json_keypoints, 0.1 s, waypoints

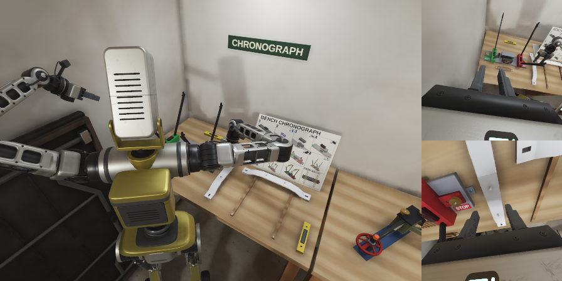R 301 -344 96, -24 23 -94, -66 -75 -2, 58. L 343 230 492, 59 -49 -64, -65 -76 -2, 28. Base. Camera -526 -168 886, 79 -8 -61, -11 -99 -1
{"right": {"points": [329.6, -371.8, 208.5, 326.4, -314.2, 96.2, 275.0, -373.3, 94.8]}, "left": {"points": [272.4, 289.0, 569.6, 327.3, 212.1, 491.8, 358.9, 248.7, 492.9]}, "base": [0.0, 0.0, 0.000]}

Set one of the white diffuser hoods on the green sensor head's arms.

{"right": {"points": [328.3, -373.7, 205.1, 322.0, -316.6, 92.6, 272.0, -376.9, 92.1]}, "left": {"points": [271.6, 290.1, 570.1, 326.6, 213.1, 492.4, 358.4, 249.6, 493.8]}, "base": [0.3, 0.0, 0.000]}
